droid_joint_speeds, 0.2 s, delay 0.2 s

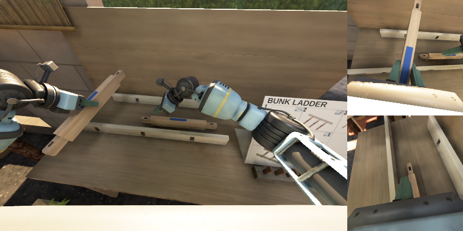R joints 94 13 -71 75 -93 59 -29, 574 86 127, 8 67 -74, 99 -12 -1, 0. L joints 58 58 -15 124 -117 83 20, 523 322 228, 63 -23 -74, -35 -94 0, 26. Torso joints 425. Base. Head 0 48. Camera 183 0 532, 67 0 -74, 0 -100 0

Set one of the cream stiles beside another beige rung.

[-0.14, 0.09, -0.13, 0.43, -0.25, -0.14, 0.33, 0.64, 0.01, -0.01, -0.01, -0.01, -0.01, 0.00, 0.00, 1.00, 0.000, 0.000, 0.000, 0.00, 0.00, 0.00]
